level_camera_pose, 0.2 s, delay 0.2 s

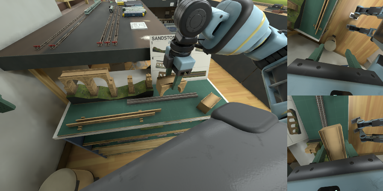R 114 265 300, -1 100 0, 24 1 -97, 56. L -253 155 66, -1 100 -1, 43 0 -90, 70. Base. Head -26 50. Camera 473, 0 77 64, 100 0 0
R528566325499600500524501403056 L437539267499600499543500410070 B500500500 E500500

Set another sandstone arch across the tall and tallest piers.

R505566336499600501519501402048 E501500
